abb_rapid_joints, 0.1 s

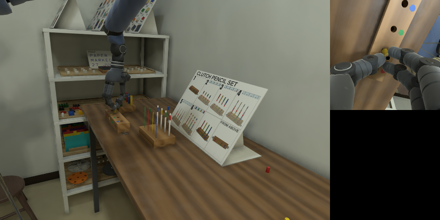R joints 111 9 -118 106 -64 20 -5, 640 69 87, -13 -6 -99, -98 -16 14, 0, tips 0 -11 176, 15 15 179, -15 6 176. Torso joints 629. Base. Camera 178 -846 412, 62 72 -32, 77 -64 5
MoveAbsJ [110.6,9.0,-117.8,106.3,-64.1,20.3,-4.6], vmax, fine, tool0;
g_MoveTo 0.0;
Set_thumb [0.0,-10.8,176.4];
Set_index [15.2,14.6,178.8];
Set_middle [-15.2,5.8,176.2];
Set_torso [629.4];
Set_base [0.0,0.0,0.0];

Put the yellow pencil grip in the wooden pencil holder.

MoveAbsJ [110.1,8.6,-118.8,106.1,-63.1,19.5,-4.4], vmax, fine, tool0;
g_MoveTo 0.3;
Set_thumb [0.0,-4.3,173.5];
Set_index [15.2,5.1,175.2];
Set_middle [-15.2,5.4,176.0];
Set_base [-0.2,0.2,0.0];
